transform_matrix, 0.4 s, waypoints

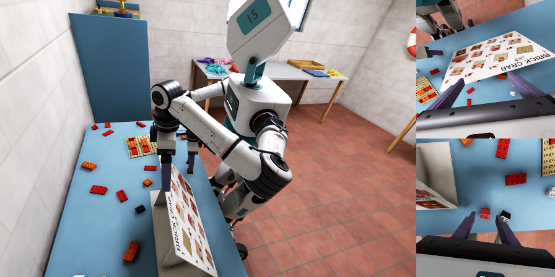R 308 42 817, -1 -1 -100, -2 -100 1, 60. L 420 339 1070, 0 0 -100, 0 100 0, 128. Base. Camera 407 799 1533, -18 -80 -58, -98 14 12
right matrix: 1.000 -0.023 -0.006 0.308 -0.023 -1.000 -0.011 0.042 -0.005 0.011 -1.000 0.817; gripper: 0.060
left matrix: -1.000 -0.001 0.002 0.420 -0.001 1.000 0.000 0.339 -0.002 0.000 -1.000 1.070; gripper: 0.128
base: 0.000 0.000 0.000

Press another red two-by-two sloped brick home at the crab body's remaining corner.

right matrix: 1.000 -0.029 -0.004 0.308 -0.029 -1.000 -0.003 0.045 -0.004 0.003 -1.000 0.805
left matrix: -1.000 -0.001 0.000 0.420 -0.001 1.000 0.000 0.339 0.000 0.000 -1.000 1.070
